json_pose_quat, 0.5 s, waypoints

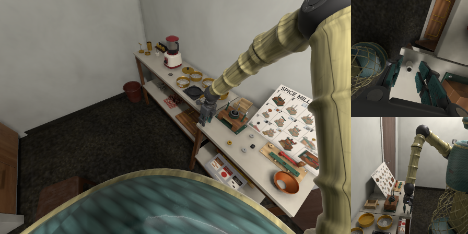R 693 97 43, 0 0 -100, 88 -48 0, 41. Camera 120 34 730, 58 28 -77, 44 -90 0
{"arm": {"position": [0.693, 0.097, 0.043], "rotation": [0.001, -0.860, -0.510, 0.001], "gripper": 0.041}}

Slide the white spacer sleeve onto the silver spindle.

{"arm": {"position": [0.693, 0.097, 0.038], "rotation": [-0.003, -0.860, -0.510, -0.003], "gripper": 0.001}}
